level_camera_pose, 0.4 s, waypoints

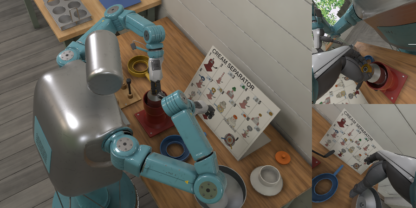R 135 1070 734, 0 100 0, 86 0 51, 96, tips 15 -12 123, 21 106 124, 4 106 125. L -17 1111 931, -1 100 1, -14 -1 99, 31, tips 16 -25 124, 21 -70 125, 3 -71 125. Base. Camera 1333, -1 80 61, 100 1 0
R534767434500600500586500551096t500500500i500500500m500500500 L496778483499600501486499599031t500500500i500500500m500500500 B500500500

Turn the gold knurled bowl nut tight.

L496778483500600500567500574016t498488497i500507498m500504499
